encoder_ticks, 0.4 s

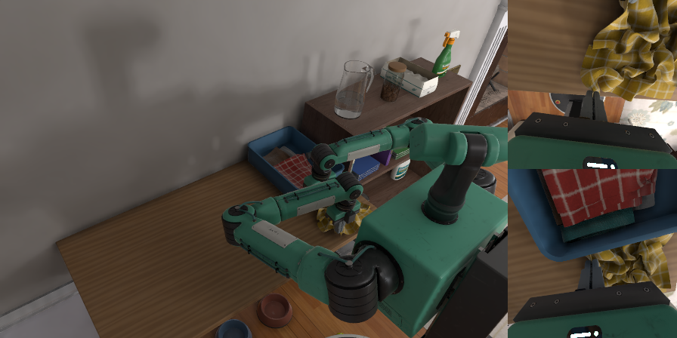R joints 74 39 -88 112 75 -88 -100, 512 -146 57, 0 -2 -100, -13 -99 2, 2. L joints 71 4 -92 111 71 -92 99, 361 -109 55, -1 -3 -100, -13 -99 4, 2. Torso joints 660. Base. Camera -166 750 1158, 57 -49 -66, -63 -78 4
2891,2497,1044,3323,2900,1050,914,2,2852,2096,1002,3314,2851,1004,3178,2,660,0,0,2048

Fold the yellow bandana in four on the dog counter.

2921,2512,1091,3362,2951,1004,1063,3,2910,2133,1045,3354,2929,967,3038,3,660,0,0,2048
